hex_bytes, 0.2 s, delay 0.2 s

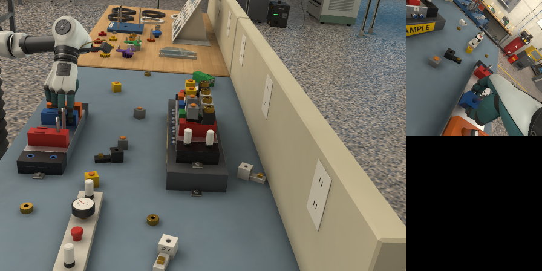R -314 504 1091, -3 100 0, 9 0 -100, 26, tips 16 26 124, 24 67 125, 7 67 124, -10 43 56, -22 42 51. Base. Camera 564, 4 44 90, 100 -10 0

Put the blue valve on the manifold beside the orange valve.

800800800800800800B477EB72183A81188882080587B821800800800800800800800800800
